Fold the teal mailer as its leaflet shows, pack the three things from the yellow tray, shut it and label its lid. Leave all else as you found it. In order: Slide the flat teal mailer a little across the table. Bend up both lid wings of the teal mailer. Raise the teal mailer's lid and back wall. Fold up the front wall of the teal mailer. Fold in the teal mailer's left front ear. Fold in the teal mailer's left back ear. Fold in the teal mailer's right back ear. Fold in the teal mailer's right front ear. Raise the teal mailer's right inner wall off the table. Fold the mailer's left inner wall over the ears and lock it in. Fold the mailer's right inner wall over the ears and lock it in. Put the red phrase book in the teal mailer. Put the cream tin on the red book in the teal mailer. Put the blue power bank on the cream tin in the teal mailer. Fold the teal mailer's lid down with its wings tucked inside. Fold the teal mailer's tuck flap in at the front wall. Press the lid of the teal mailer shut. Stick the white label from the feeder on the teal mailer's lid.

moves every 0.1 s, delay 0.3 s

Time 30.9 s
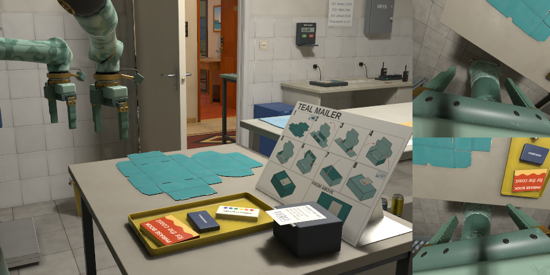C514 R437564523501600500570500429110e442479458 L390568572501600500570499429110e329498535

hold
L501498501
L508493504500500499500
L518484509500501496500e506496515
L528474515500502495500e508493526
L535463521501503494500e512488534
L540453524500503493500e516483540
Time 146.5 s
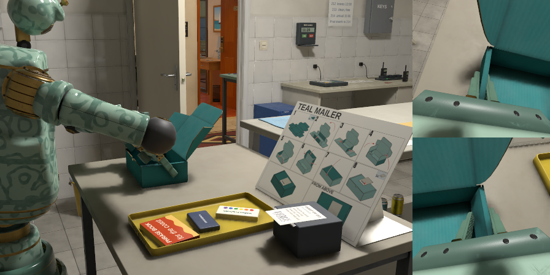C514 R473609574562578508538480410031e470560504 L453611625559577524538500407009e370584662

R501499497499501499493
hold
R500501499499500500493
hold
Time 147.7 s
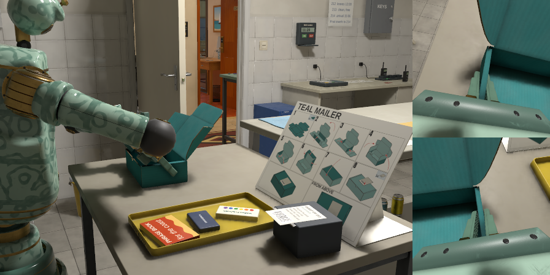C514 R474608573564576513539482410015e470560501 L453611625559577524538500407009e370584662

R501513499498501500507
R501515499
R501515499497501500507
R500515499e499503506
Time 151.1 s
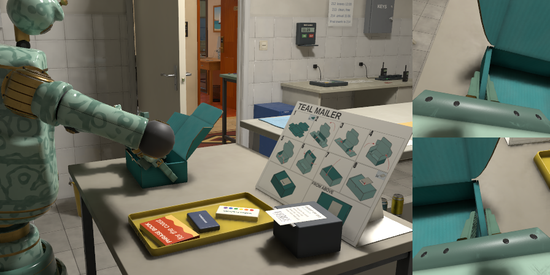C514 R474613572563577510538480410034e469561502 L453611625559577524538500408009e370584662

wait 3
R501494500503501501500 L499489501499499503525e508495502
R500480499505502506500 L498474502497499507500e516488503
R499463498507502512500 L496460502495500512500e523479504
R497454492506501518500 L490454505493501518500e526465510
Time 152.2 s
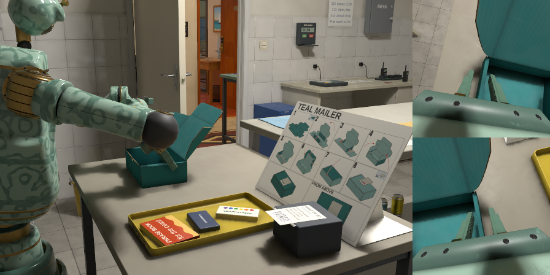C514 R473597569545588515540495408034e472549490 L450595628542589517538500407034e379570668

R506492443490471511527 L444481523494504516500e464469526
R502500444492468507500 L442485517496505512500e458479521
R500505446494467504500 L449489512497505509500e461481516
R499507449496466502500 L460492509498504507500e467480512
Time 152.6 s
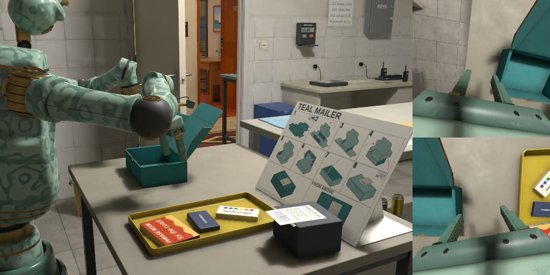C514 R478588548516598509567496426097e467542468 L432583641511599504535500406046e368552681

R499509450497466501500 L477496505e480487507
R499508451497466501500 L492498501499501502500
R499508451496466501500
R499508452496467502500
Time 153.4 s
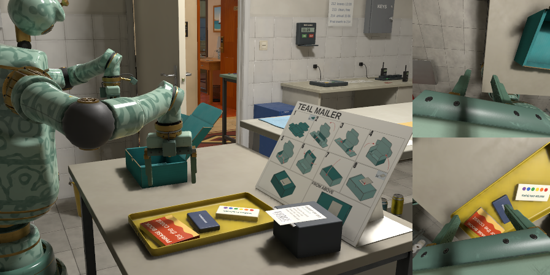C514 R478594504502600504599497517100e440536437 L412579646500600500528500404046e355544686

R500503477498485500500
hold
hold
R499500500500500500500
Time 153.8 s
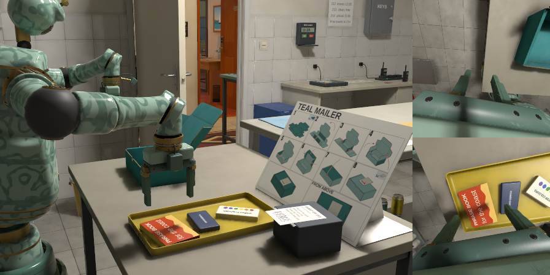C514 R478596486500600500584500554100e431530431 L412579646500600500528500404046e355544686

R499500500
hold
R500502500
R500511500
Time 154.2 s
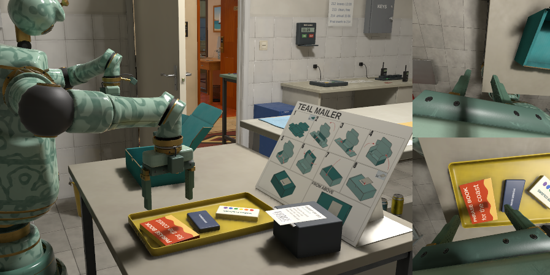C514 R477597485500600500583500556100e431530431 L412579646500600500528500404046e355544686

R499521499
R499529498
R500532498
R500529499
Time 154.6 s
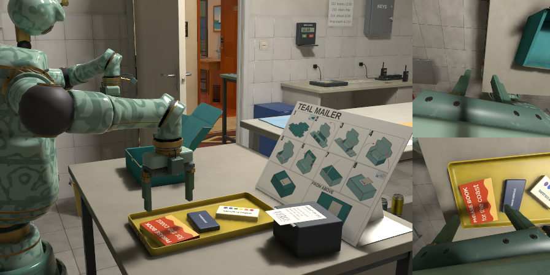C514 R477600485500600500583500556100e431531432 L412579646500600500528500404046e355544686

R499523500
R499514500
R499506500
R500502500
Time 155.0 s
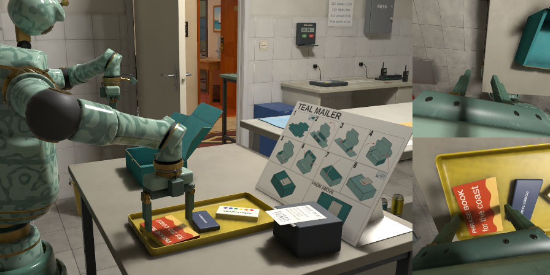C514 R478613485500600500583500556100e434533433 L412579646500600500528500404046e355544686

hold
hold
R500499500500500500497
hold
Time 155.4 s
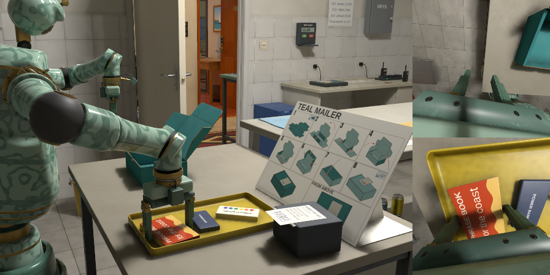C514 R477616485500600500583500556100e434534433 L412579646500600500528500404046e355544686

R499500500500500500497
R499500500500500500497
R500500499500500500497
R500499499500500500497
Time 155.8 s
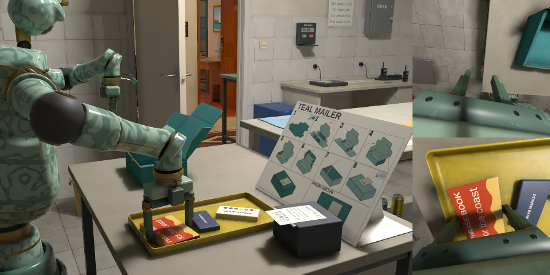C514 R477616485500600500583500556095e434534433 L412579646500600500528500404046e355544686

R500499500500500500497
R500500500500500500497
R500500500500500500497
hold
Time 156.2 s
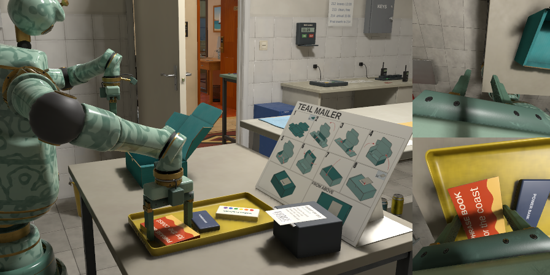C514 R477616485500600500583500556090e434534433 L412579646500600500528500404046e355544686

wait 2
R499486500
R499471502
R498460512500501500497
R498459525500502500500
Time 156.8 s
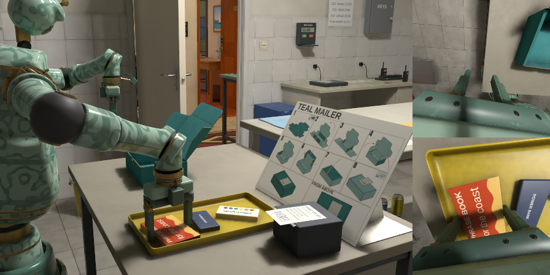C514 R477615485500600500583500556090e434533433 L412579646500600500528500404046e355545686

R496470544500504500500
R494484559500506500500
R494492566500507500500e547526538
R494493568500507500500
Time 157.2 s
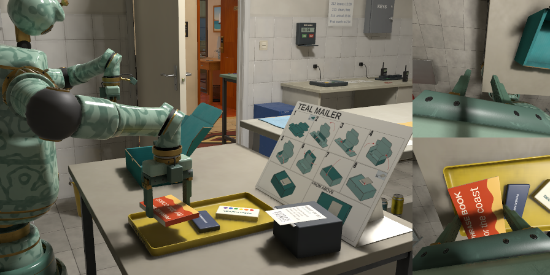C514 R477599492500600500584500554090e437534435 L412579646500600500528500404046e355544686

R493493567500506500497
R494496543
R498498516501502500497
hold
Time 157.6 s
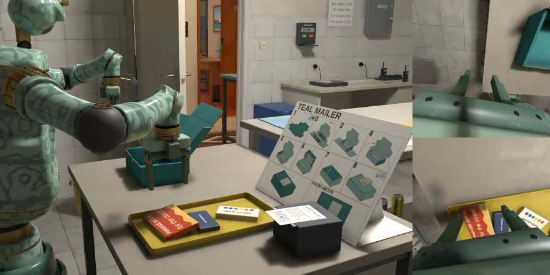C514 R474595521500600500589500545085e457544454 L412579646500600500528500404046e355544686

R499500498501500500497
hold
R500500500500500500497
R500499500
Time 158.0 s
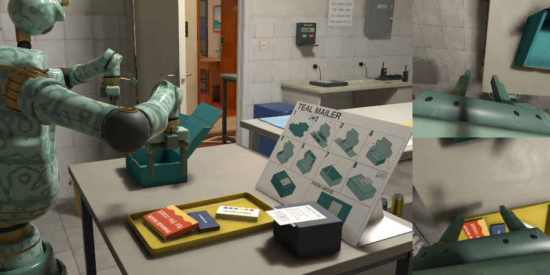C514 R473595528500600500590500543078e459545457 L412579646500600500528500404046e355544686

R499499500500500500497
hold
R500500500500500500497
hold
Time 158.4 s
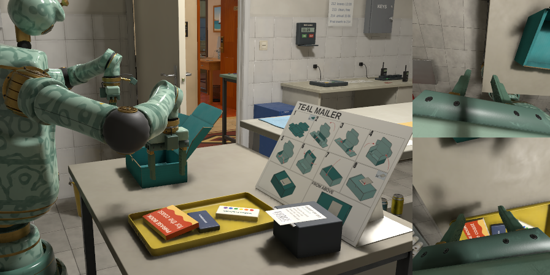C514 R473595528500600500590500543072e460545457 L412579646500600500528500404046e355544686

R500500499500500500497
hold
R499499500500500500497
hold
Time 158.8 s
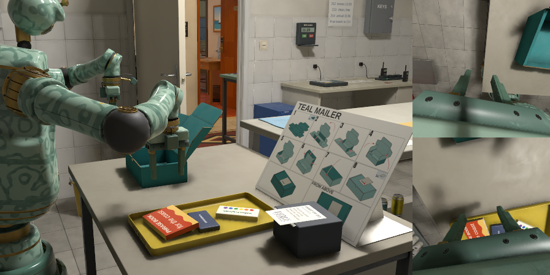C514 R473595528500600500590500543066e459545457 L412579646500600500528500404046e355545686

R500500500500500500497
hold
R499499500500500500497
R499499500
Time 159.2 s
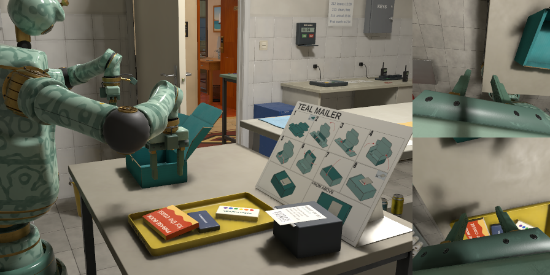C514 R473595528500600500590500543060e460545457 L412579646500600500528500404046e355544686

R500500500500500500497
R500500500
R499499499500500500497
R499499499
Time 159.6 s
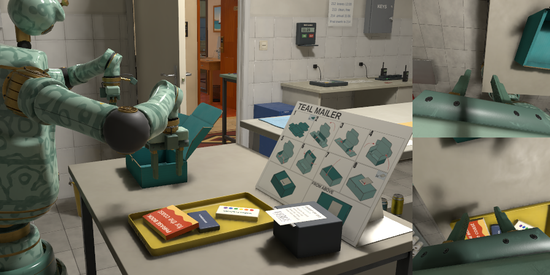C514 R473595528500600500590500543054e460545457 L412579646500600500528500404046e355544686

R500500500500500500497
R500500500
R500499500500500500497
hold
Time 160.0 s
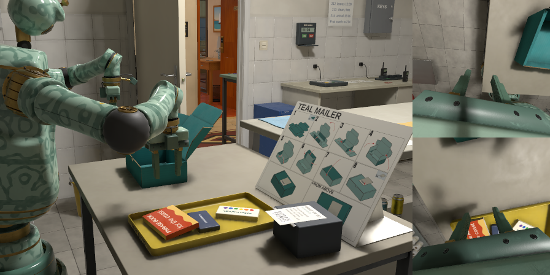C514 R473595528500600500590500543048e460545457 L412579646500600500528500404046e355544686

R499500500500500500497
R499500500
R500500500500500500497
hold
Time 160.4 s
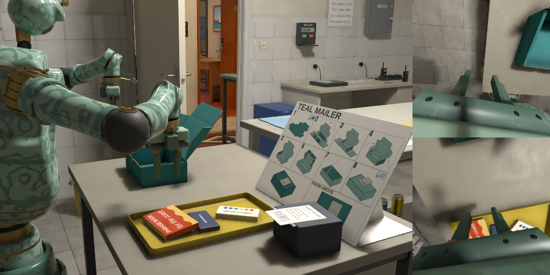C514 R473595528500600500590500543042e460545457 L412579646500600500528500404046e355544686

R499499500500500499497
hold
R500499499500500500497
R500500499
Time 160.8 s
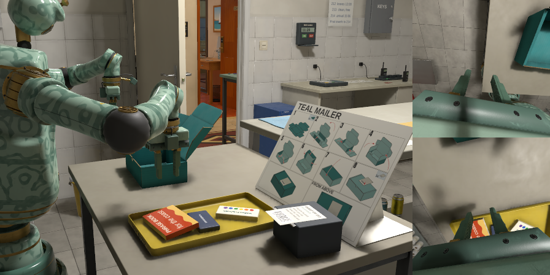C514 R473595528500600500590500543036e460545457 L412579646500600500528500404046e355545686

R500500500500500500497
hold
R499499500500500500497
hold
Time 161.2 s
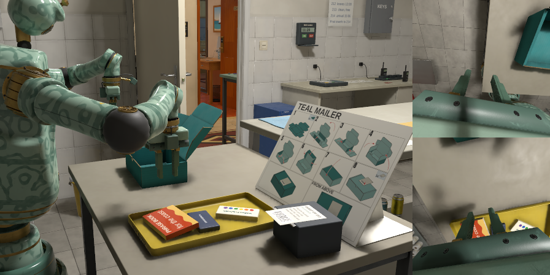C514 R473595528500600500590500543030e460545457 L412579646500600500528500404046e355545686

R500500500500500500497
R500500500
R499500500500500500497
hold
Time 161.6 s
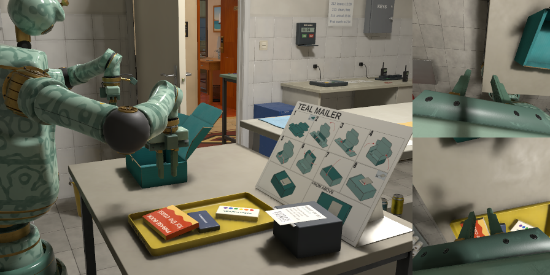C514 R473595528500600500590500543024e460545457 L412579646500600500528500404046e355544686

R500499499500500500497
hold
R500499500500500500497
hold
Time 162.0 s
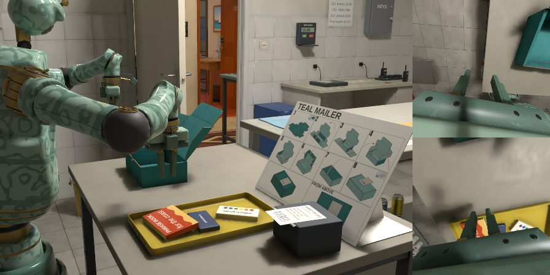C514 R473595528500600500590500543018e460545457 L412579646500600500528500404046e355545686

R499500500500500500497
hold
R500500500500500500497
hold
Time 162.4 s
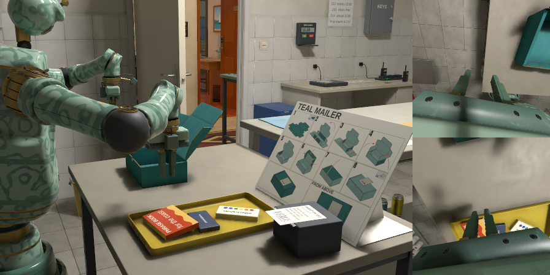C514 R473595528500600500590500543012e460545457 L412579646500600500528500404046e355545686

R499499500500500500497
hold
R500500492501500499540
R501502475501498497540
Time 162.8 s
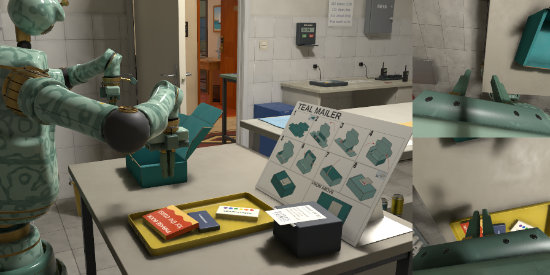C514 R473595528500600500590500543000e460545457 L412579646500600500528500404046e355545686

R502503457501496496540
R502504444501494494540
R502504440502494494540
R502503446501495494533
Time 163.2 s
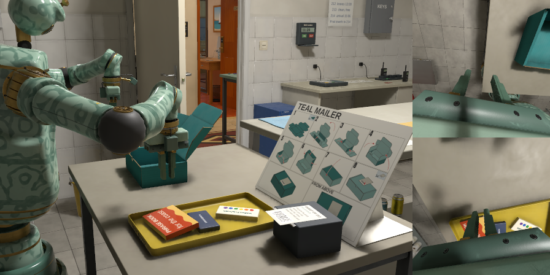C514 R473595521503600501589497545040e452543448 L412579646500600500528500404046e355545686

R502502459501496495500
R501501479
hold
hold
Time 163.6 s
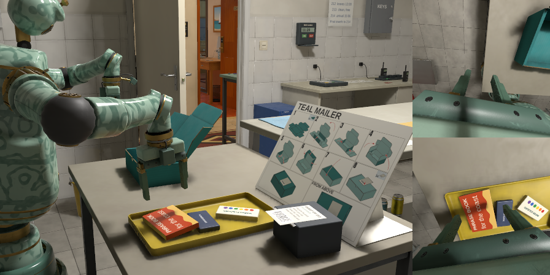C514 R475597498511599503585489552102e432531432 L412579646500600500528500404046e355545686

R500500500
R500503499
R502512500
R503521500
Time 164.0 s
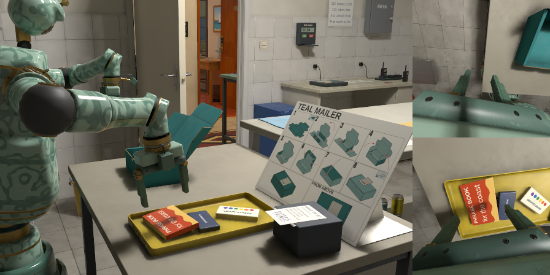C514 R475597495512599504584488553102e431530432 L412579646500600500528500404046e355545686

R504526501
R504527501
R503523500
R502517500
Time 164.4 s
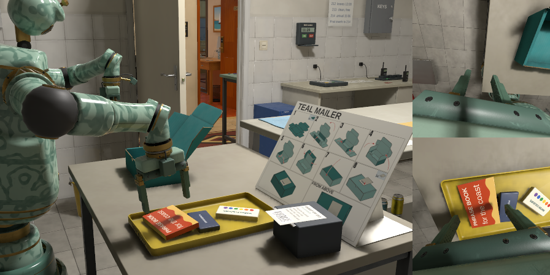C514 R476604494512599504584488553102e433532433 L412579646500600500528500404046e355545686

R501510500
R500505501
hold
hold
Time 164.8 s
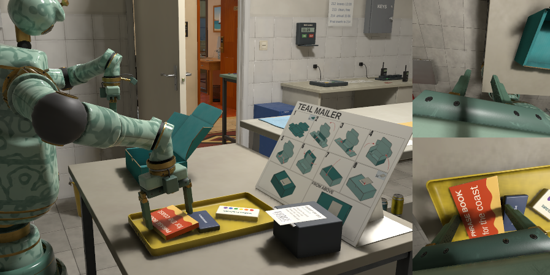C514 R477613495512599504584488553102e436535434 L412579646500600500528500404046e355544686

R499499499500500500495
hold
R500500500500500500495
hold
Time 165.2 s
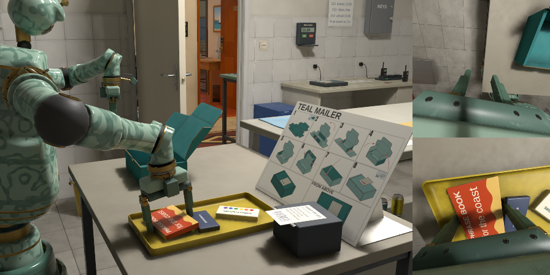C514 R477614495512599504584488553102e436535434 L412579646500600500528500404046e355544686

R500500500500500500495
hold
hold
hold
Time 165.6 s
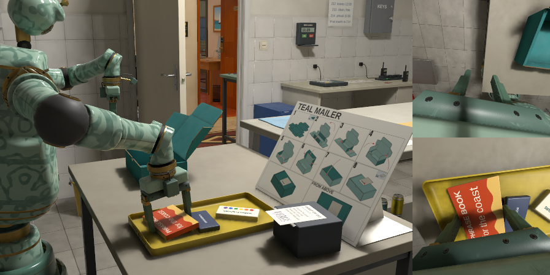C514 R478614495512599504584488553090e436535434 L412579646500600500528500404046e355545686

R499500500500500500495
R499499500
R499489500
R500476500
R499465506
R498461513500501501500
R496470531499503503500
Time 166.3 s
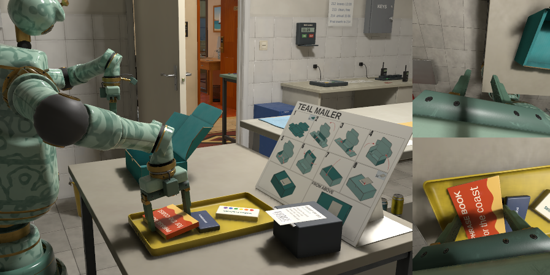C514 R477611495512599504584488553090e435534433 L412579646500600500528500404046e355545686

R495482549499505504500
R494490561499506504500e550528542
R493493563499506504500
R492493562499505504500
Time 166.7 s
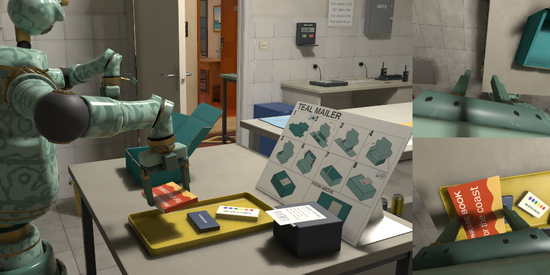C514 R476597504509600503586490550090e443539439 L412579646500600500528500404046e355544686

R490494561499505504500
R488495560500505503500
R487496559500504502500
R485497558
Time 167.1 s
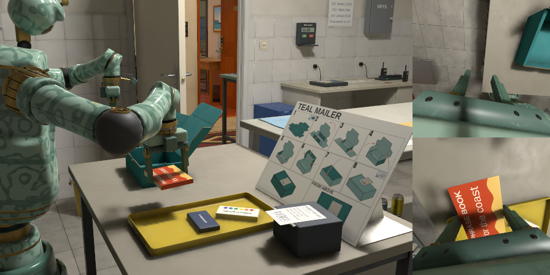C514 R473594531503600500590497543090e463546463 L412579646500600500528500404046e355544686

R484498557501501501500
R482499556
R481499556501501500500
R481499556e500501558
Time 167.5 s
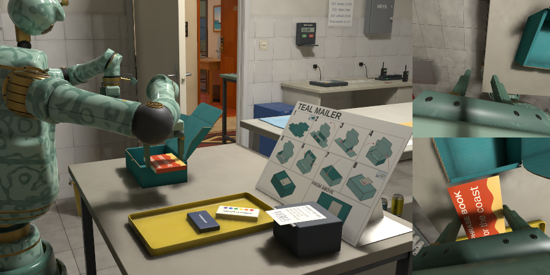C514 R467593556500600499592500539090e472546488 L412579646500600500528500404046e355544686

R481499555e495503556
R483500549
R486499541
R491499526
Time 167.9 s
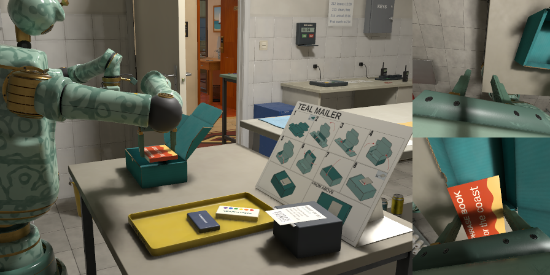C514 R459593581500600499593500538090e472546514 L412579646500600500528500404046e355544686

hold
R500500501
hold
R500500500500500500507
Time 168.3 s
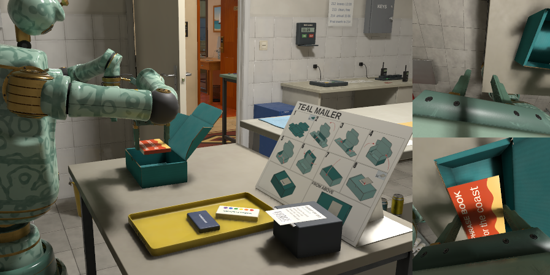C514 R454593595500600499593500538090e470545525 L412579647500600500528500404046e355544686

R503509501
R507522502500499500500
R506531501
R502536500
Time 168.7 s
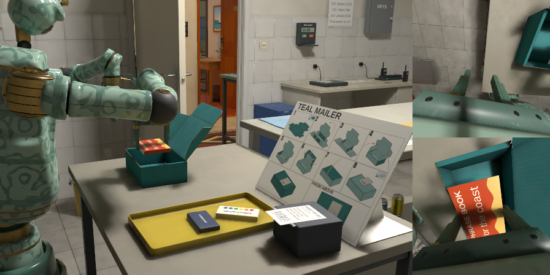C514 R455593596500600500593500538090e469547525 L412579646500600500528500404046e355544686

R500536500
R499534500e491528498
R499523500e493520498
R499511500500500500515
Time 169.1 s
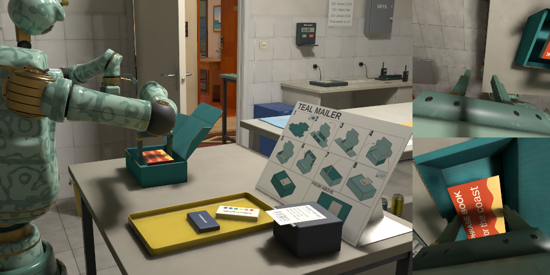C514 R457608596500600500592500539090e467557525 L412579646500600500528500404046e355544686

hold
R500500499
R500500499
hold
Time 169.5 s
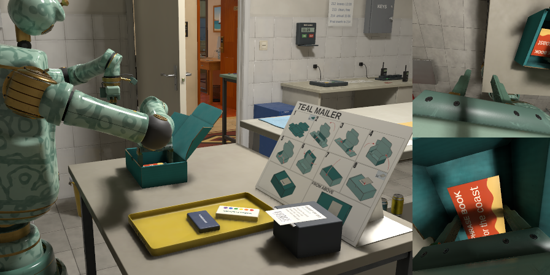C514 R456616596500600500592500538105e465562525 L412579646500600500528500404046e355544686

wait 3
R499499499
hold
hold
R499483499
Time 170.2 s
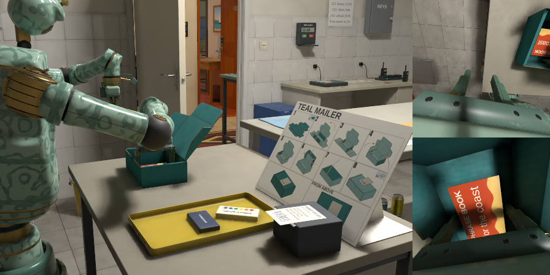C514 R456616596500600500592500539105e465562524 L412579646500600500528500404046e355544686

R498466499
R498453498
R500449492
R507461472
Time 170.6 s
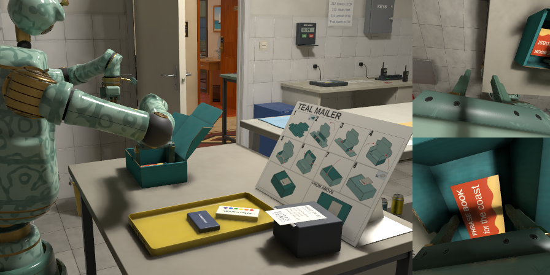C514 R456609596500600500592500539105e467558524 L412579646500600500528500404046e355544686

R514478450500500500469e513487451
R519491436e509498436
R521497432e503500431
R523499433499498501500e496501431
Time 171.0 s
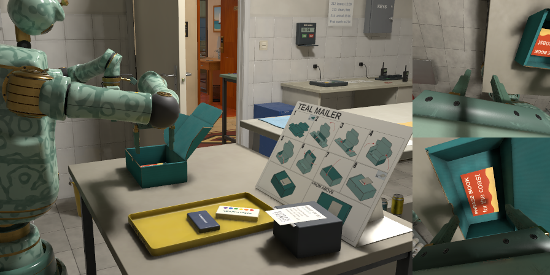C514 R459593585501600500592499539099e472546514 L412579647500600500528500404046e355545686

R525499435499496501500
R531501438499492500500
R537503441500486500500
R543504447500480500500
